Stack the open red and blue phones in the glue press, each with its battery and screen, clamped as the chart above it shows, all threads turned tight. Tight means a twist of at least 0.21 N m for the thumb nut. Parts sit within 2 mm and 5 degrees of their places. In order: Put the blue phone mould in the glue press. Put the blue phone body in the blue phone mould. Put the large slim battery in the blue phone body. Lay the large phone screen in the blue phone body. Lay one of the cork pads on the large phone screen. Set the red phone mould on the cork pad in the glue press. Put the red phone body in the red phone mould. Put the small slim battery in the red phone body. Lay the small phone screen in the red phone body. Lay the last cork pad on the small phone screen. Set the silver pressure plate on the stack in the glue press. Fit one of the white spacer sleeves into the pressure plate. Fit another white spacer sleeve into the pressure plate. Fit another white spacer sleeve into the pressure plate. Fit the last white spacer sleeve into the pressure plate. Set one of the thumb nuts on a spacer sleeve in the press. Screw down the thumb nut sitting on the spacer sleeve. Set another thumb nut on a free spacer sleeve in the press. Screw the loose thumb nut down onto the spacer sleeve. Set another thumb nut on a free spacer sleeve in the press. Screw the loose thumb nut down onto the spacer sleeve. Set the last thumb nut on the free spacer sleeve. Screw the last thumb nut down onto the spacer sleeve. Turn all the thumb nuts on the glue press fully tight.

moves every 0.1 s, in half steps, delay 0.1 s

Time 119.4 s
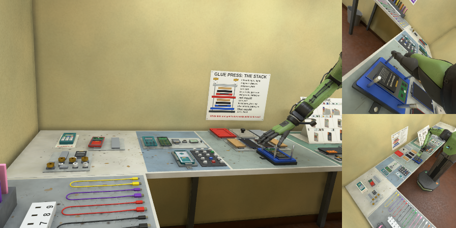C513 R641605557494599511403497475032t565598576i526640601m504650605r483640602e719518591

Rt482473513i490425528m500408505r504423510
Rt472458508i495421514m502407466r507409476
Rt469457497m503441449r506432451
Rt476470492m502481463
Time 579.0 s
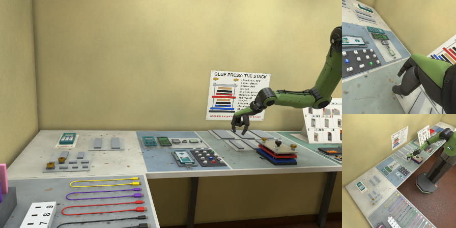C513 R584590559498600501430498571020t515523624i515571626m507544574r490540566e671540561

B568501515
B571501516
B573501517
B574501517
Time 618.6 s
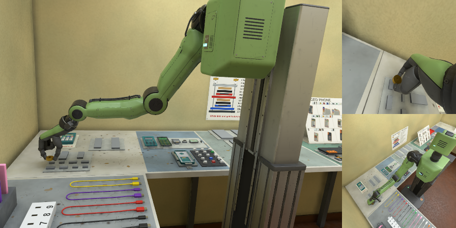C513 R392604486497600500400497508012t515528624i515565625m507544564r490542558e491548497

R570476534500510500500
R585480543500514500500
R591482547500516500500
R594482548500516500500
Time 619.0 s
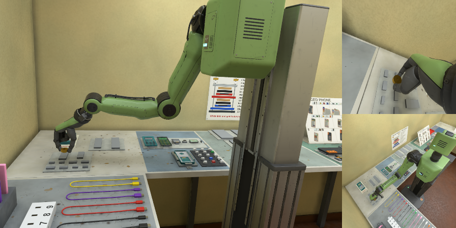C513 R407599494497600500401497516012t515528624i515565625m507545564r490542557e508553508

R593482546500516500500
R593480546500516500500
R593480546499516498500
R593482546499516498500
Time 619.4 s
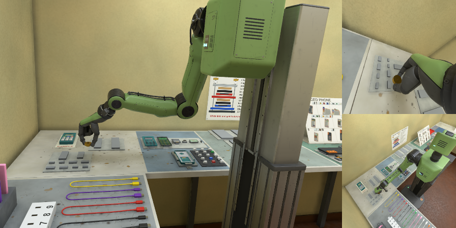C513 R427595504496600500404497528012t515528624i515565625m507545564r490542557e526552522

R590482545499514498500
R582484542500512500500
R571486536499512498500
R556490528499508498500
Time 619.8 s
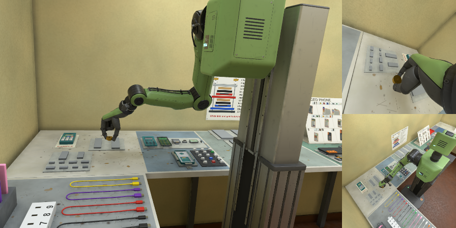C513 R446591513496600500407497537012t515528624i515565625m507545564r490542557e539543538

R544492520499506498500
R525496511
R508498503
hold
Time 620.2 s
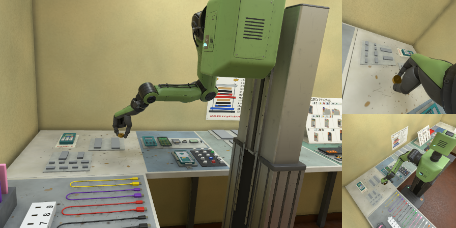C513 R454590517497600500409497541012t515528624i515565625m507545564r490542557e543538544

hold
hold
hold
B495500499
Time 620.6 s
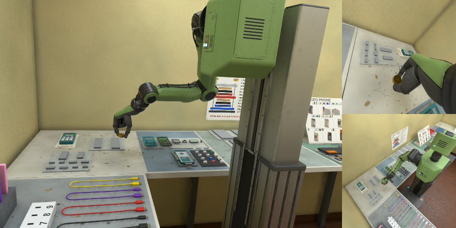C513 R454590517497600500409498541012t515528624i515565625m507545564r490542557e543538544

B486500497
B474500495
B463500494
B454500493
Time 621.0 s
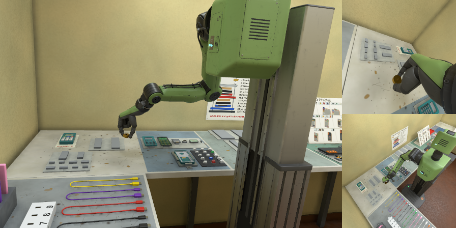C513 R463590520498600500409498542012t515528624i515565625m507545564r490542557e553538546

R504498500 B446500491
B440501490
B435501489
B433501491
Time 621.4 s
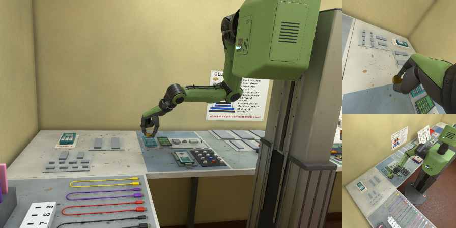C513 R490590528498600500411498545012t515528624i515565625m507545564r490542557e580538551

B431501491
B432501490
B434501491
B438500492
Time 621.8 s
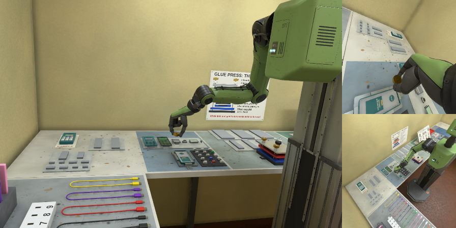C513 R521590536497600500412498547012t515528624i515565625m507545564r490542557e612538557

B444500493
B452500492
B461500492
B470500495
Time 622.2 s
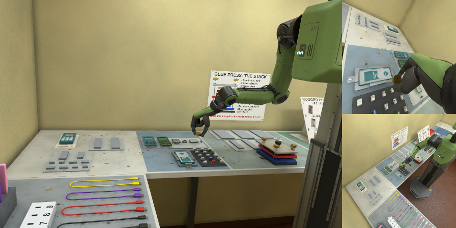C513 R544590541497600500413497549012t515528624i515565625m507545564r490542557e634538560

B481500497
B491500498
B493500493
B484500482
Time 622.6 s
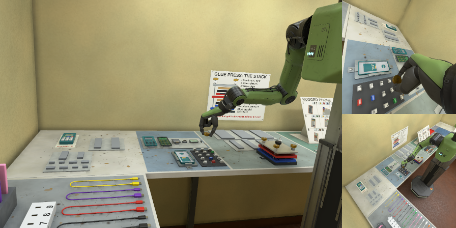C513 R550590543497600500413498550012t515528624i515565625m507545564r490542557e641538561

B469501468
B456502455
R514494502501500502500 B447503445
B440503439
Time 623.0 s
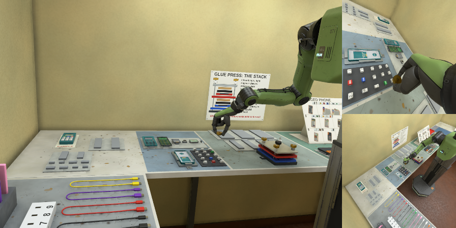C513 R577590556498600500420498560012t515528624i515565625m507545564r490542557e669538562

R500498500 B436504436
B436504435
B439504438
B445503445
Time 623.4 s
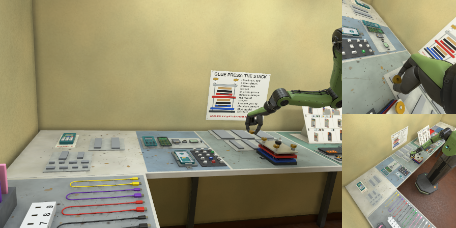C513 R622590569498600501433498574012t515528624i515565625m507545564r490542557e714538557

B453502453
B464502464
R493502499 B477501476
hold
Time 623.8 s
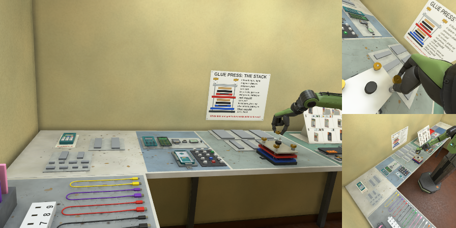C513 R650589572497600501442497582012t515528624i515565625m507545564r490542557e740538550

R491502500
hold
hold
R504498498500500500500
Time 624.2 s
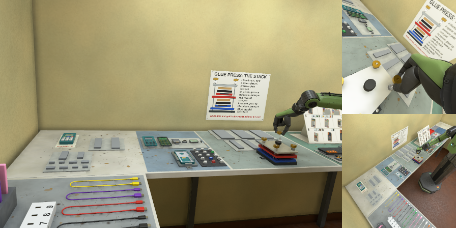C513 R648590572498600501442498581012t515528624i515565625m507545564r490542557e739538550

hold
hold
hold
R503504497500498500500
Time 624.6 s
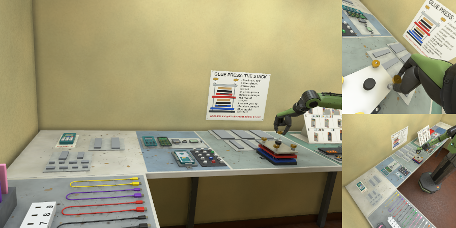C513 R649590572498600501442498582012t515528624i515565625m507545564r490542557e740538550

R508506494500496500500
R509512496500494500500
R504516498500492500500
R500512500
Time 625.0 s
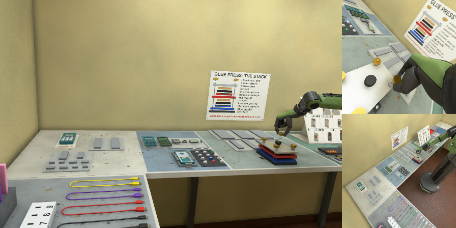C513 R651592571498600501439498579012t515528624i515565625m507545564r490542557e741538549

hold
hold
hold
hold
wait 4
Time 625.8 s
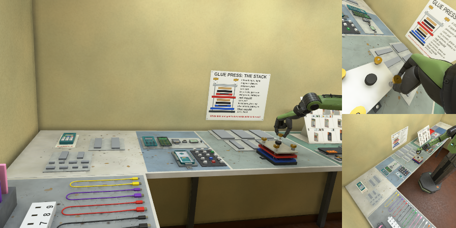C513 R650593571498600501438498579012t515528624i515565625m507545564r490542557e741538549

R499500498
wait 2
R500500500500498500500
R500504500t500507498i500495499
R500510500500498500500
R499512498500496500500
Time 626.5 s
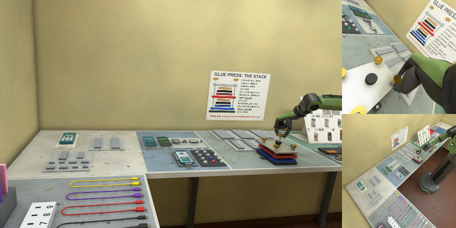C513 R650594571498600501437498578012t515529624i515566625m507545564r490542557e741538548

R499510498500496500500
hold
hold
hold
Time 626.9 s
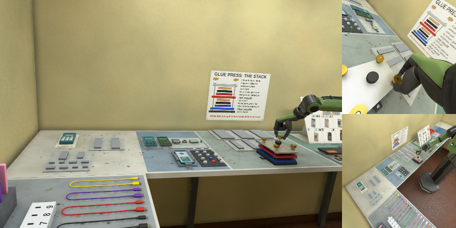C513 R650595571498600501436498577012t515529624i515566625m507545564r490542557e742538548

R500506500500498500500
R500512500500496500500
hold
R500502500t501505499i501495499
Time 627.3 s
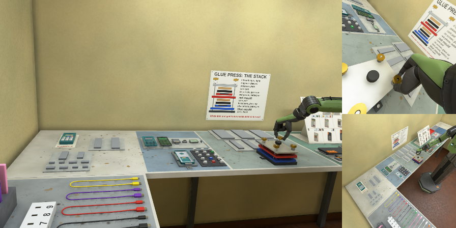C513 R650597571498600501435498576012t515529624i515566625m507545564r490542557e742539547

R500500500t500502500i500498500
Rt500499500i500501500
Rt500498500i500502500
Rt500498500i500503500
hold
Rt500498500m500500502r500500501
Rm500499505r500499505
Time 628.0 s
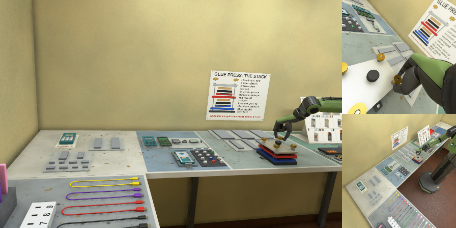C513 R650597571498600501435498576016t514526624i515569625m507545564r490542558e742539547

Rm500499507
Rt500499500m500499507r500499505
Rr500499504
Rt501499500
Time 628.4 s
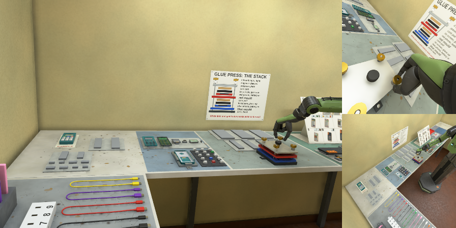C513 R650597571498600501435498576017t514525624i515570625m507543572r490540564e742539547

Rm499500502r500500502
R504500498
R524498496
R540498497497500499500
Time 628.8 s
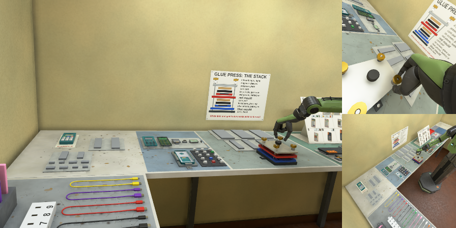C513 R652597571498600501435498576018t515524624i515571626m506543574r490540566e744537548

R509498525503502501500
R464498547508502503500
R436500520504502500500
R440500474497500497500
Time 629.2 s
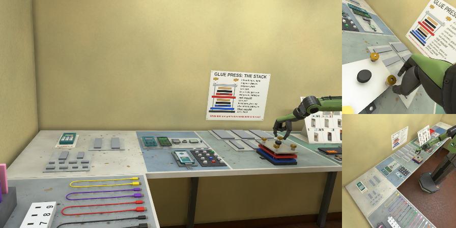C513 R649597576498600504436496576022t509520624i515570626m506543574r490540566e740539549

R481496438491496500500
R525494434490496502500t513510501
R557500477496498500500
R556502528503502501500t501502500
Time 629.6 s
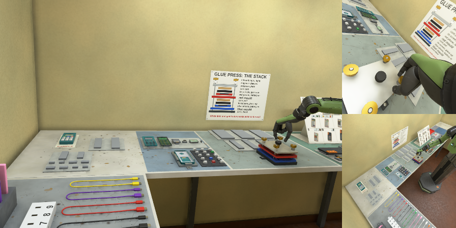C513 R651596566497600499434499575020t516524625i516575626m506543574r490540566e743539545

R521506561506504499500t499500500
R477502565509506500500i499487499
R442498522t499499500i500495499
R439498472497500499500i500499500
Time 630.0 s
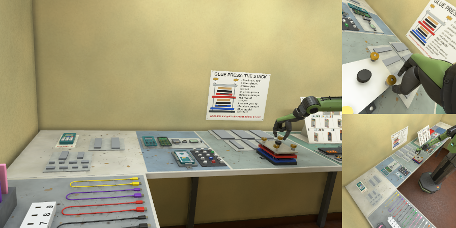C513 R649597576498600503436496577019t510522624i515569625m506543574r490540566e740539549

R479496439491496500500
R524496437491496500500t513509500m500501500
R560502478
R558500527503502501500t501502500
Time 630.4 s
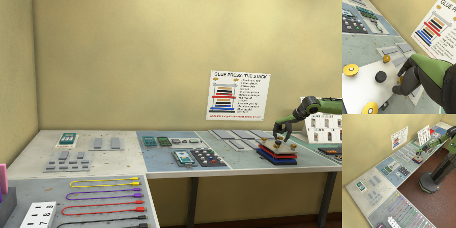C513 R651596566498600499434499575021t516524624i516575626m506544574r490540566e743539544

R522504560507504501500t499500500i499494499
R475502566510504502500i499487498
R441498524504502500500i500495499
R439498472497500497500i500499500
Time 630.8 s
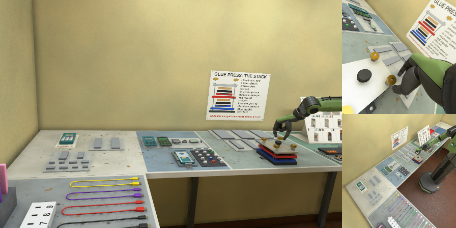C513 R649597576498600504435496576020t510522624i515569625m506544574r490540566e740539549

R481496438491498500500
R524496437489496500500t514508501
R558500478497498499500t507506500
R558500527503502501500t502502500
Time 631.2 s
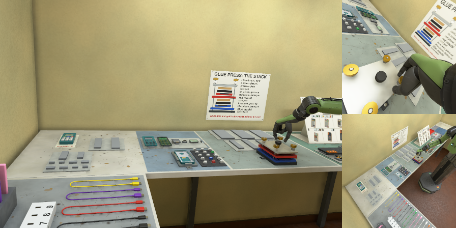C513 R651596566497600499434499575021t516524624i516575626m506544574r490540566e743539544

R522504560506504499500t499500500
R477502565509506500500i499487498
R441498524i500495499
R439498472497500499500i499499500
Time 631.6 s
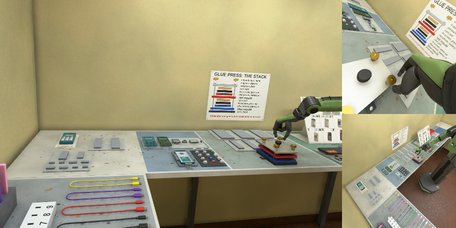C513 R649597576498600504436496577020t510522624i515569625m506544574r490540566e740539549

R479496439491496500500
R524496437491496500500t514509500i500501500
R558502478
R558500527503502501500t501502500
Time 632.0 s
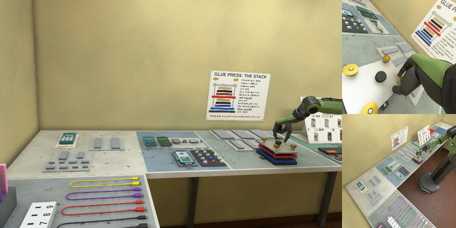C513 R651596566498600499434499575020t517524624i516575626m506544574r490540566e743540544

R522504560507504501500t499500500i499494499
R477502565510504502500t498499500i499487499
R441498524504502500500i500495500
R439498472497500499500i499499500
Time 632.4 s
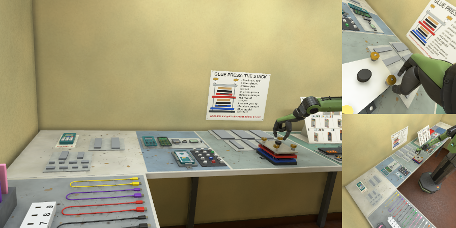C513 R649597576498600504435496576020t510522624i515569625m506544574r490540566e740539549

R479496439491498500500
R524496437491496500500t514509501i500501500
R558502478
R558500527503502501500t501502500
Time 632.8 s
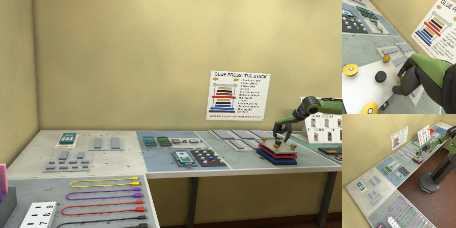C513 R651597566498600499433499575020t516524624i516575626m506544574r490540566e743540544

R522504560506506499500t499500500
R480502564510506502500i499487499
R466498517504500500500t499499500i499495499
R482498469497498499500i499499500
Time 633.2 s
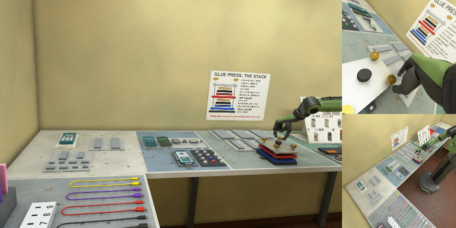C513 R651597576498600503435496576018t513524624i515569625m506544574r490540566e741537549

R495498465496498500500i500501500
Rt503501500
R502500499
hold
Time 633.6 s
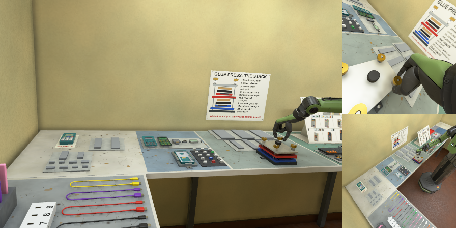C513 R650597571498600501434497576019t515523624i515570626m506544574r490540566e741539547

hold
hold
hold
hold
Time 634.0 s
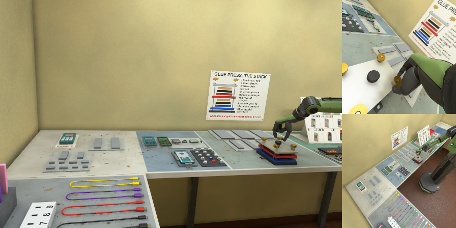C513 R650597571498600501434497576019t515523624i515570626m506544574r490540566e741539547

R527502497
R545500498497500499500
R512498523503502501500
R464498547508502503500i500497499
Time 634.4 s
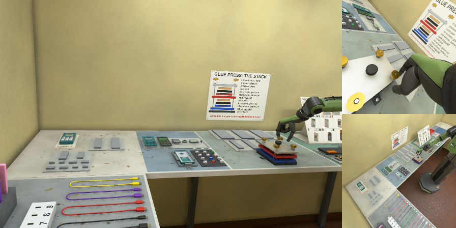C513 R655597573498600501435497576019t516524624i515571626m506544574r490540566e745534550

R435500520504500500500i500499500
R440500474497498497500
R484496439491498500500
R527496433490498502500t514509501
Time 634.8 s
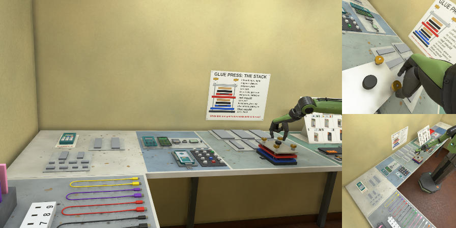C513 R646597570498600501434498575024t511518625i515570626m506544574r490540566e738543544

R557502477t507507500
R556502528502500499500t501502500
R521504563508504499500t499500500i499494499
R475502566509506500500i499487499
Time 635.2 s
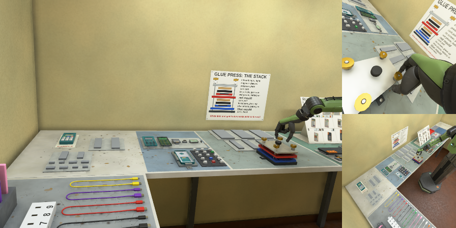C513 R654597572498600501434498575020t516524625i516573626m506544574r490540566e745535550

R440498522i499495499
R440498470497500499500i499499500
R481496438491496500500
R524494437491496500500t514508500i500501500
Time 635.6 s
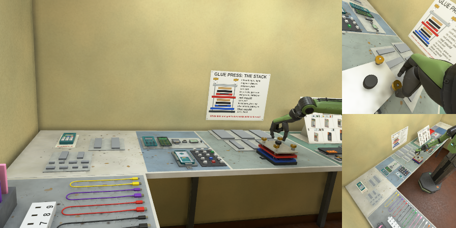C513 R646597570498600501434498576023t511519625i515569626m506544574r490540566e738543544

R558500478t506506499
R558502527503502501500t501502500
R522504560507504501500t499500500i499494499
R477502565510504502500i499487498
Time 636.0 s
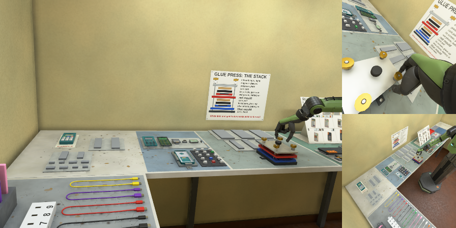C513 R654597572498600501434498575020t516524624i515573626m506544574r490540566e745535550

R441498524504502500500i500495499
R439498472497500497500i500499500
R479496439491498500500
R524496437491496500500t513508501
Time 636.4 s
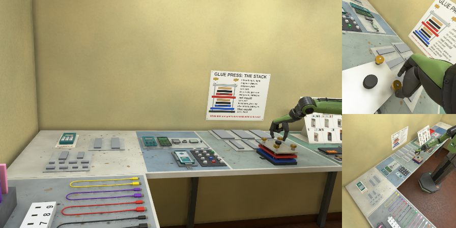C513 R646597570498600501434498575023t511519625i515570625m506544574r490540566e737543544

R560502478t506506500
R558500527503502501500t501502500
R523504562507504501500t499500500
R477502565510506502500i499487499
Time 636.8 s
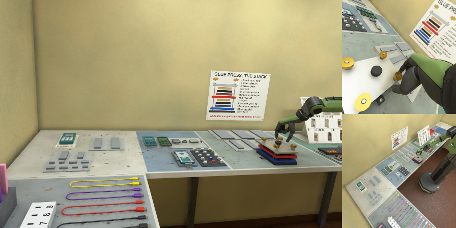C513 R654598572498600501434498575019t516524625i515573626m506544574r490540566e745535550

R440498522504502500500
R439498472497500499500i499499500
R479496439491498500500
R524496437491496500500t513509500
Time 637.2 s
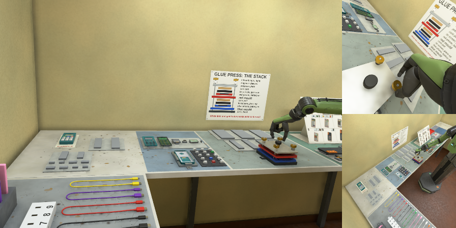C513 R646597570498600500435498576023t511519625i515569625m506544574r490540566e738543544

R558502478i500501500
R561502528503502501500t501502500
R523504562506506499500t499500500i499495499
R475502566509506500500t499499500i499487498
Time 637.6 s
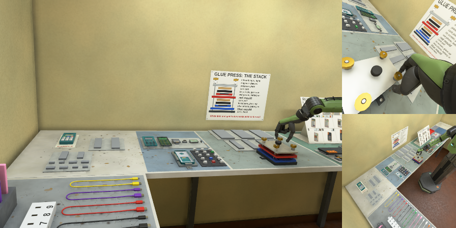C513 R654598572498600501435498576020t516524624i515573626m506544574r490540566e745535550

R440498522505502502500i500495499
R439498472497498499500i500499500
R482496440493496499500
R526496436491496500500t514509501
